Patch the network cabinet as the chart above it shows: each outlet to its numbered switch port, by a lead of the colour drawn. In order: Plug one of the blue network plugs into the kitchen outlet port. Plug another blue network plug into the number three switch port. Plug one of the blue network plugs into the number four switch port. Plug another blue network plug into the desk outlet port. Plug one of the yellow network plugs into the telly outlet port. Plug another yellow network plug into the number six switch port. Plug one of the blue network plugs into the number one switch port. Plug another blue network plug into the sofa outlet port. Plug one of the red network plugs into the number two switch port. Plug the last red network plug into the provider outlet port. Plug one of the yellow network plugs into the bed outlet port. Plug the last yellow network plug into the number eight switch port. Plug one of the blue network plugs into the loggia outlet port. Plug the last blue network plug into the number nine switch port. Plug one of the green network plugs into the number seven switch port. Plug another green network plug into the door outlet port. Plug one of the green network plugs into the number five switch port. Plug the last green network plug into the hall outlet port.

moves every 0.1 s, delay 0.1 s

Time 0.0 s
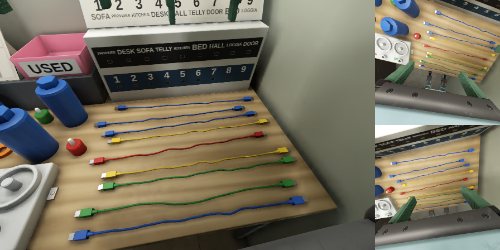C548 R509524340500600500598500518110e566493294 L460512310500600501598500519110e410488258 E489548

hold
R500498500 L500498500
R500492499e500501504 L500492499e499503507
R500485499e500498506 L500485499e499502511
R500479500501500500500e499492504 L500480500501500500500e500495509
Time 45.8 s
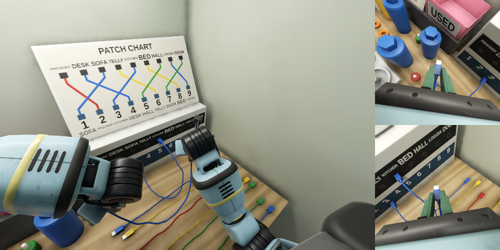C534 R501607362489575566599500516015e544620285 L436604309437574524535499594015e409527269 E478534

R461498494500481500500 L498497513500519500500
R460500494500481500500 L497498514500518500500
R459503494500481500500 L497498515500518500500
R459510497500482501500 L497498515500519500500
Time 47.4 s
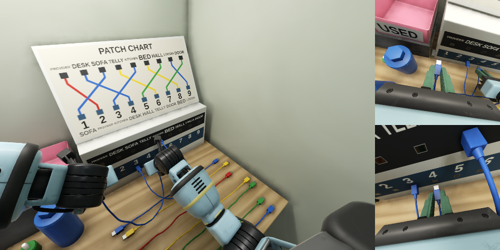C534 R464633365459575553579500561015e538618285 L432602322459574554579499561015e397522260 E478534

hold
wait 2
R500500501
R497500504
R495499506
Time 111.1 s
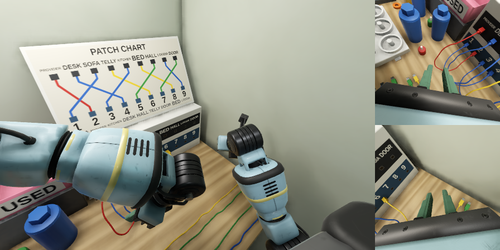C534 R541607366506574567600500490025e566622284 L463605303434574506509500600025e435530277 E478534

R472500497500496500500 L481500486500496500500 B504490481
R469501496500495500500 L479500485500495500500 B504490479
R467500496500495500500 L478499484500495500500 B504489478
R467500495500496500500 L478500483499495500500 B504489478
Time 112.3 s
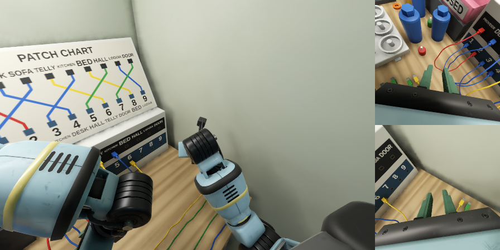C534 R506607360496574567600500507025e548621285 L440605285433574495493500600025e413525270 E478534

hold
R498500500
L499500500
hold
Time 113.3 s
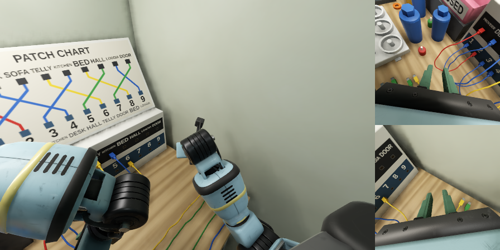C534 R505607360495574567600500507025e548620285 L439605284433574495492500600025e412525270 E478534

R514514499500513500500 L505514488500487500500
R517516499500516500500 L506516485500484500500
R519518498500518500500 L507517484500483500500
R519518498500518500500 L507518484500482500500
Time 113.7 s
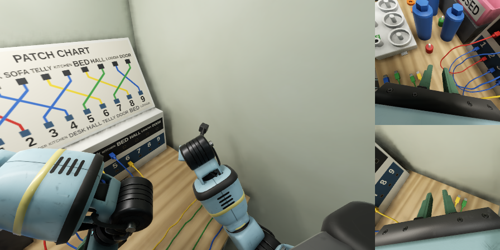C534 R511613359507574567599500489025e548622282 L441611279435574483474500597025e413530271 E478534

R519519497500518500500 L507519484499482500500
R518519498500518500500 L507519484499483500500
R518522498499517500500 L506521485500483500500
R516524498499517500500 L505524487500483500500
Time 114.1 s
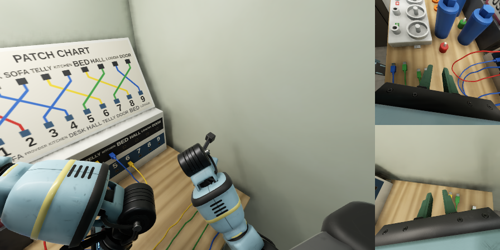C534 R519621358525574562593500463025e547625277 L444619272442574466450500586025e413538273 E478534

R512529498500517500500 L505529489500484500500
R508533499500515500500e498503492 L503533493500485500500
R504532499500512500500e498502494 L501532496500488500500
R501526500500509500500 L501527499500491500500
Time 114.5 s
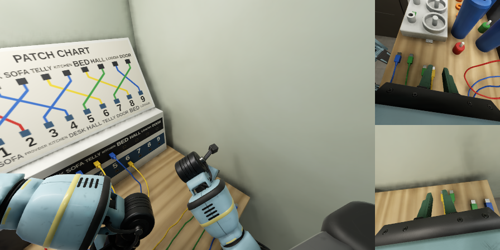C534 R524633357539574554581500441025e546626274 L446631268452574453430500571025e411548273 E478534

R500516500 L501516500
R500505499500501500500
R500500499 L500500500501500499500
hold
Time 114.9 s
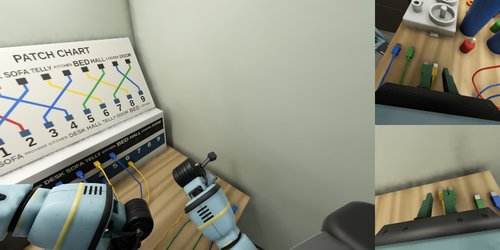C534 R525641357544574551576500435025e545626272 L447639268456574449424500565025e412554273 E478534

L500500500500500500500
R500501500
R501506500 L500505500
R502511500 L500511499
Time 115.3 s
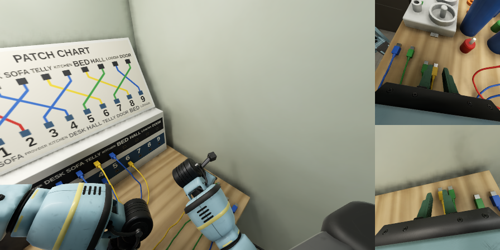C534 R525641357544574551576500435025e545626272 L447639268456574449424500565025e411554273 E478534

R502513500 L500514499
R502512499 L501514499
R502513499 L501514499e506507502
R502512499500500501500 L501513499
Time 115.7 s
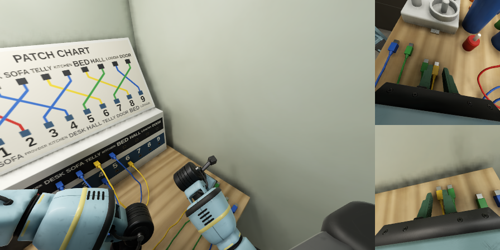C534 R525646357544574551576500435025e546627270 L447644267456574449424500565025e412558273 E478534

R501507500 L500508499
R500502500
hold
hold
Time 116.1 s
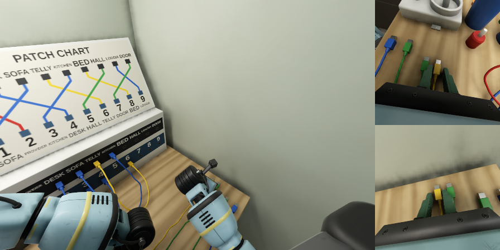C534 R526649357543575551576500435025e547628269 L447647267456574449424500565025e414560274 E478534

R500500500500500500475 L500500500500499500475
hold
hold
hold
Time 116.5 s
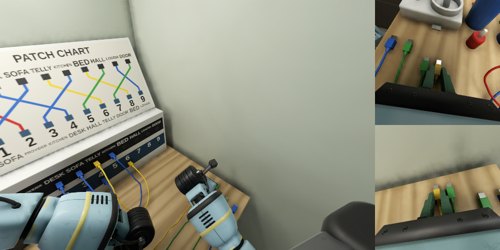C534 R526649357543575551576500435015e547628269 L447648267457574449424500565015e413560274 E478534

R500498500 L500498500500501500500
R501487499500499500500 L502487500500502500500
R501474498500497500500 L503474500500503500500
R501464497500495499500 L504464500500504500500
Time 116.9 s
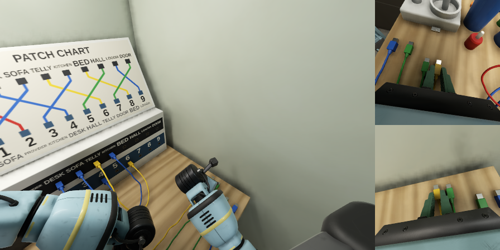C534 R526645356542575551577500436015e547628269 L447644267456574450425500566015e413558274 E478534

R501459496500494499500 L504459502500506500500
R497459500501490499500e493497504 L502459508500511501500
R492463504500485499500 L500462513500515501500
R489469507500483500500 L499469517500517500500
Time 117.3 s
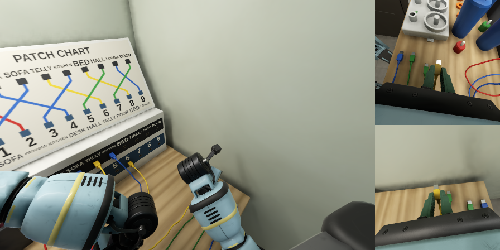C534 R525628356536574557585500447015e546627271 L449627269449574457435499576015e413546274 E478534

R488474509500482500500 L497474520500518500500
R486479510500482500500 L497478521499518500500
R485481510500482500500 L497481522500518500500
R484483510500482500500 L496483523500518500500
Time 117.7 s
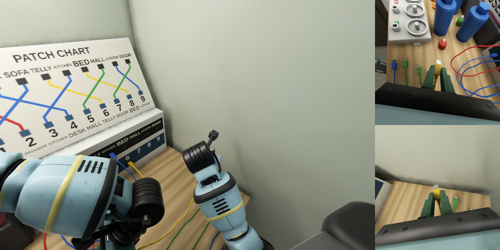C534 R519617360520574564596500471015e546625276 L448615277440574471457500590015e416537274 E478534

R483484510501482500500 L496484524500519500500
R481486510501482500500 L496486526500518500500
R480488510500481500500 L496488527500518500500e505486498
R477489510500481500500 L497489528500518500500
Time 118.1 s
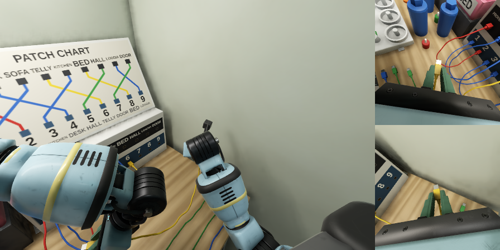C534 R512611364502574567600499498015e546622282 L446609288434574489483500599015e417532274 E478534

R475491511500482500500 L497491530501517500500
R473493511500482500500 L497493532501517500500
R472494511500482500500 L497494533500517500500
R471495510500482500500 L497496534500517500500
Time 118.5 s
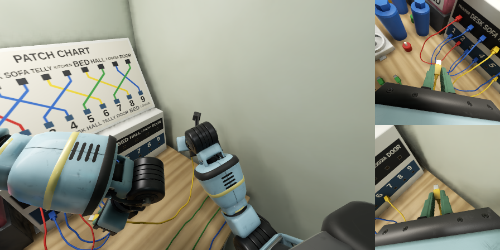C534 R501607369483574565597499526015e546618288 L445605302433574506509500600015e419527273 E478534

R469497511500482500500 L497497536500517500500
R468498511500481500500 L497498537500517500500
R467499511500481500500 L497498536501517499500
R467501511500482500500 L497498536501517499500
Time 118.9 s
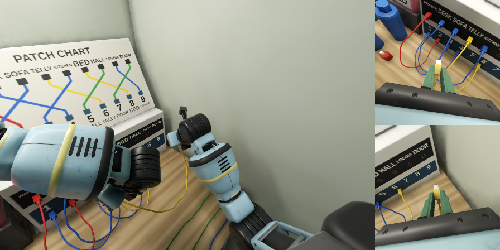C534 R487606374466574558586499551015e543613294 L443604317437574523534500594015e419526273 E478534

R466505511500482501500 L497498537500517500500
R466514513500483501500 L496499535500517500500
R467523514500485500500 L495499532500516500500
R475531513500491500500 L495499521500511499500
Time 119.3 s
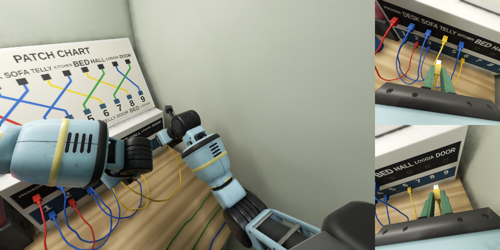C534 R472611379452575547570500572015e540607299 L442603333444574538557500582015e417527272 E478534

R484537511 L495500511501506499500
R489538509 L496500505501504500500
R490535508 L497500503500503500500
R491529508
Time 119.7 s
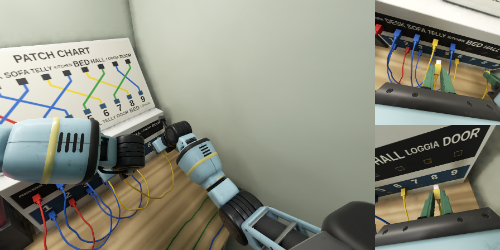C534 R465626384450575544566500575015e537605300 L440603338449574544565500576015e414527271 E478534

R492522507
R495513504 L500500500
hold
hold
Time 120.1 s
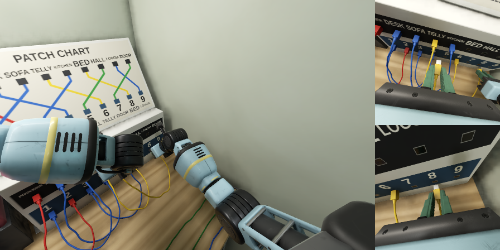C534 R462634386450574544566500575015e534604300 L440603338449574544565500576015e414527271 E478534

hold
hold
R498500502500499500500
R495500504500499499500
R493500506499499499500
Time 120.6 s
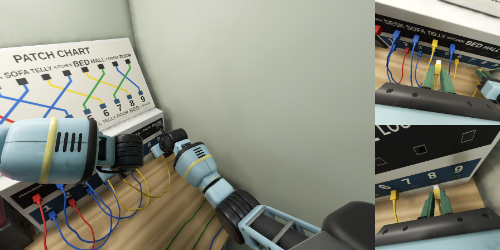C534 R462634387450574544565500576015e534604301 L440603338449574544565500576015e414527271 E478534

R493500506
R493500506500500500500
R493501506
hold
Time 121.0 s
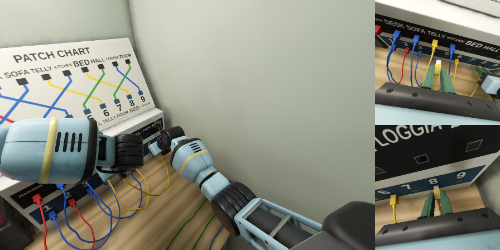C534 R459634389450575543565500576015e531599303 L440603338449574544565500576015e414527271 E478534

R497501503
hold
hold
R494501505
R492501507
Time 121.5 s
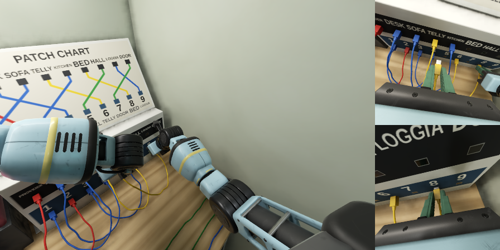C534 R459634390450576543565500576015e530598304 L440603338449574544565500576015e414527271 E478534

R491501508
R493501507
hold
R494501506
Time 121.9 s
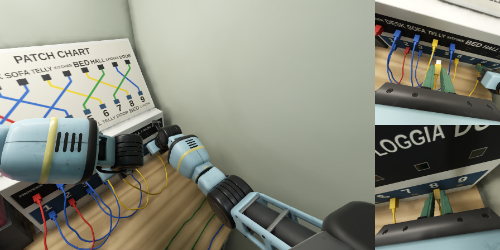C534 R457634391451576542565500576015e528595306 L439602338449574544565500576015e413527272 E478534

R498501502
R502500498
R503500497
R502500498
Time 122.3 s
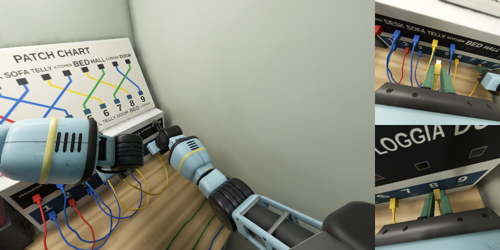C534 R458634390450575543565499576015e530598303 L440603338449574544565500576015e414527271 E478534

R500500500
R497500502
hold
hold
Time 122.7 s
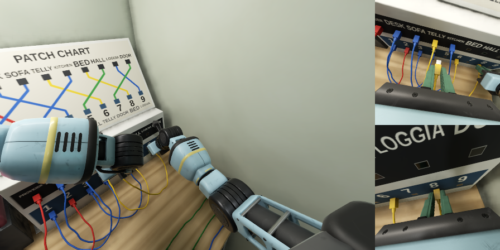C534 R458634391450575543565500576015e529597304 L440602338449574544565500576015e414527271 E478534

hold
hold
R498500502501500501510
hold
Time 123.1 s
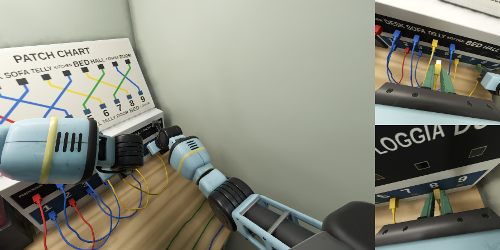C534 R458634391450575543565500576015e529597304 L440603338449574544565500576015e414527271 E478534

hold
hold
R501498499
R505490496
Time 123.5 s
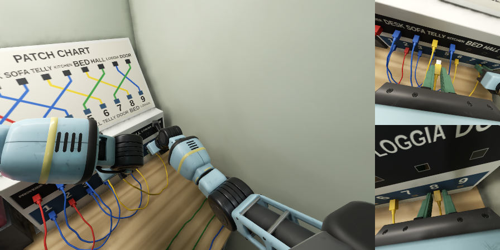C534 R457634391450575543565500576025e529597304 L440603338449574544565500576015e414527271 E478534

R510481492500501501500
R513472489
R516466486
R519461485501500500500 L501500501
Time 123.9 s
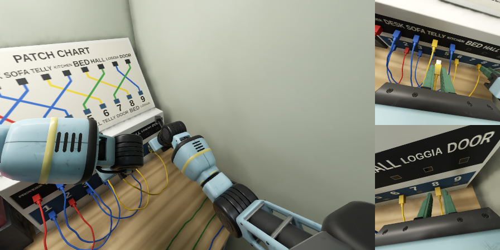C534 R462624387449574544566500575025e533601302 L440603338449574544565500576015e414527271 E478534

R524461484501501501500 L502500503
R532468484500505501500 L505500507
R539475485500508501500 L509500512
R545485487501510502500 L513501518500501500500
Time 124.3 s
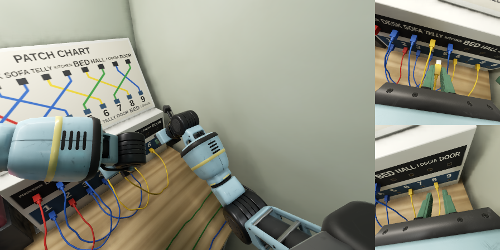C534 R473609380451573547569500572025e540606301 L441603340449574544565500576015e415528272 E478534

R549491488502512502500 L516501524
R547495489502512502500 L520501532
R541495491502511501500 L521502537
R528498494501508501500 L508507536
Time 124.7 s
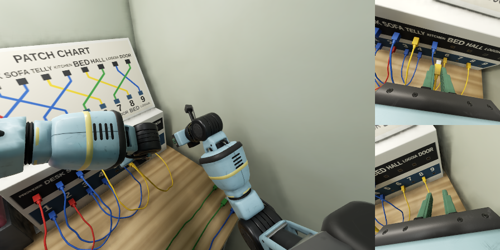C534 R493605375457570557580500560025e550614295 L449603352449575543565500576015e425532276 E478534

R515499497 L491511532
R505500499500502500500 L481511525
L481508517
L489504509
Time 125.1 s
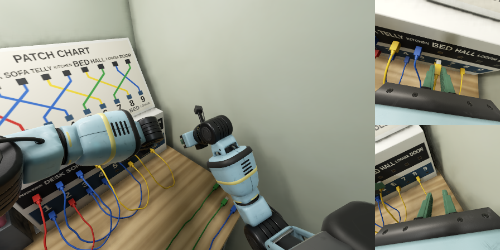C534 R499604373460569560584500555025e554617292 L445607364450575544565500576015e433541279 E478534

hold
L500500500500500501500
hold
hold
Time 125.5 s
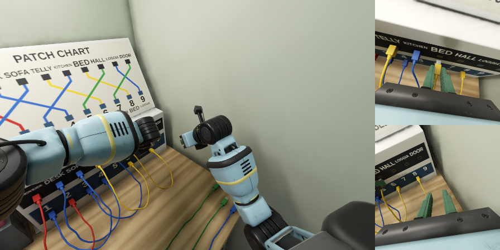C534 R499604373460569560584500555025e553617292 L444608366449574544566500576015e433543279 E478534

hold
hold
hold
L498499502500500499500
L496498504501499498500
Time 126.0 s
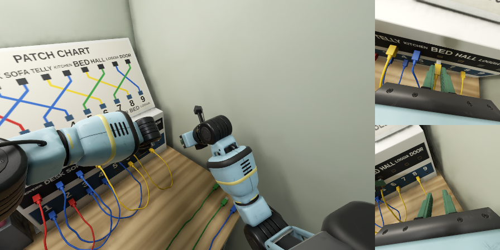C534 R499604373460569560584500555025e553617292 L444608366449574544565500576015e433543279 E478534

L494499506
L493500506
L493500506
L492501506
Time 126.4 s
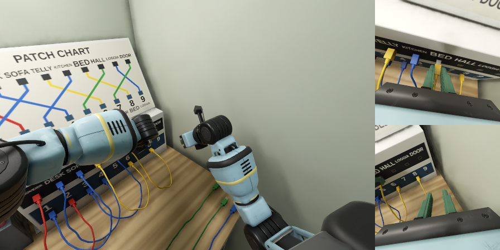C534 R499604373460569560584500555025e553617292 L441607368450575544565498576015e433544279 E478534

L493501505
hold
L495501503
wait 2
L493501505
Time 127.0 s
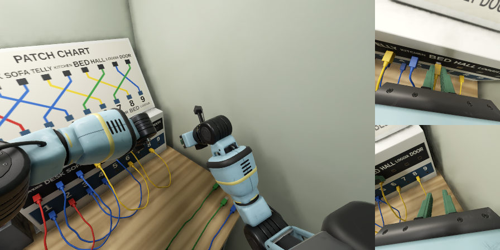C534 R499604374460569561584500555025e553617293 L440607369450575544565499576015e433545280 E478534

L491501507
L490501508
R499501502 L488501509
hold
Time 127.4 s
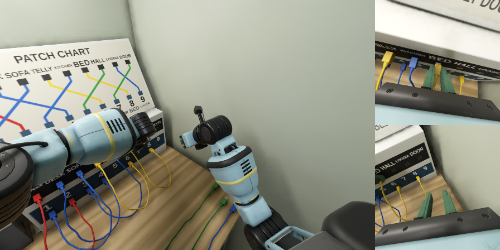C534 R499604374460569561584500555025e553617293 L439607370450575543565499576015e433546280 E478534

L493501505
L497500501
L502500497
L503500497
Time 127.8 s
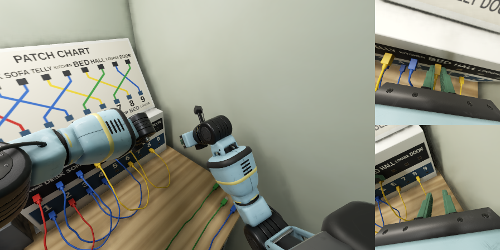C534 R499604373460569560584500555025e553617292 L439607370450575544565499576015e433545279 E478534

hold
L500500499
L498500501
hold
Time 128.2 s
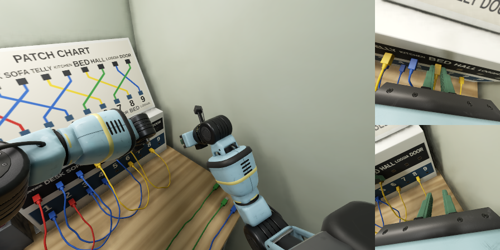C534 R499604374460569560584500555025e553617292 L439607370450574544565498576015e433545279 E478534

L498500501
hold
hold
L498500501500500501510
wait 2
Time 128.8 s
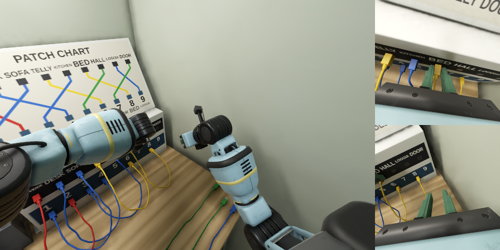C534 R499604374460569560584500555025e553617292 L439607370450574544565499576025e433545279 E478534

hold
L504495497
L510487491499501501500
R501500499500501500500 L514482480499499501500
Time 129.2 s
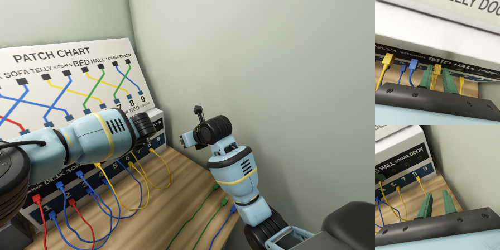C534 R499604373460569560584500555025e554617292 L440606369449574544565499576025e433545279 E478534

R501500496500503500500 L515485466500495500500
R501501493499505499500 L510491455500491500500e487473494
R501502491499506499500 L501497448500488500500
R501502490499507499500 L495502445499486500500
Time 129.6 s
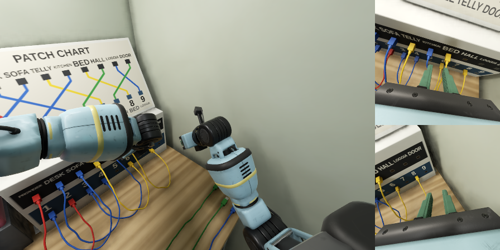C534 R500604371464570562587500550025e553617291 L445600353445574540559500581025e429534277 E478534

R501501489499508499500 L493503445499485500500
R502503489499509499500 L493503445499484500500
R502503489499509499500 L493504444499484500500
R502502488498509500500 L493503444500485500500
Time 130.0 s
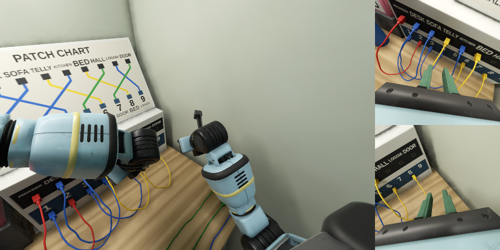C534 R501605366473571565592500539025e551619288 L442601329438574527540500592025e421527274 E478534

R502502488498510500500 L493504444500485500500
R502503487499510499500 L493504444499484500500
R502504486499510499500 L493504445499484500500
R502503487498511500500 L493503445499484501500e489497494
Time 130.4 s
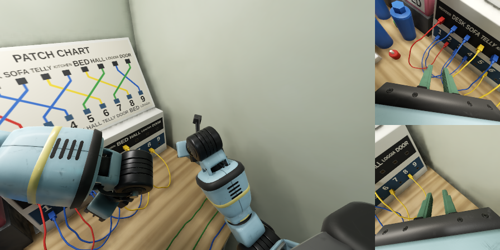C534 R501606361483572567597500525025e548621285 L439603305434574513519499598025e415525271 E478534

R501503487498511500500 L493503445499485501500e489497494
R502503488499510500500 L494503451499486500500e488499494
R502504490499508500500 L495504460499489500500
R501500494499505500500 L497502474500492500500
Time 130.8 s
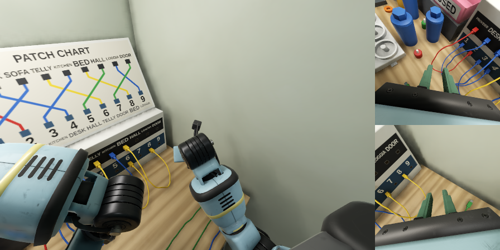C534 R502608356493574567599500510025e544622281 L436605284433574499498500600025e409525268 E478534

R500501497 L499502488
L500500497
hold
hold
R500500501
